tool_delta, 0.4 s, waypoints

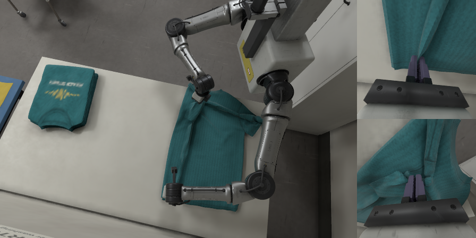R 153 1097 506, 0 100 0, 64 0 77, 3. L 17 1108 21, 0 100 0, 98 0 -18, 4. Base. Camera 1138, 3 94 34, 100 -3 0

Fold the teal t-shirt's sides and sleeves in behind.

R508496502500500500498 L499501501500500500496
